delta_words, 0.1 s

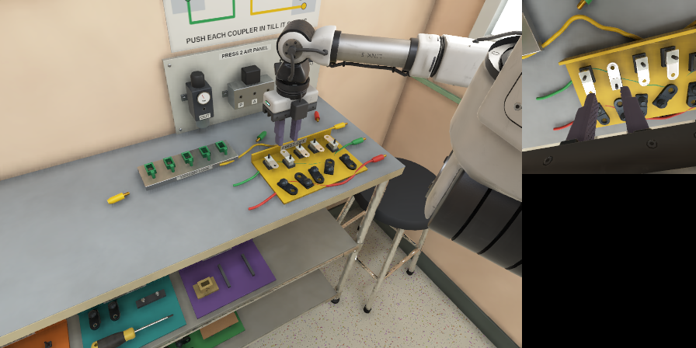R 75 470 612, 0 100 -1, 88 0 48, 30. Base. Camera 561, 2 69 72, 100 -3 0

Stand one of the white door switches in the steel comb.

R right 5 down 15 away 10 tipaway 0 B500500500
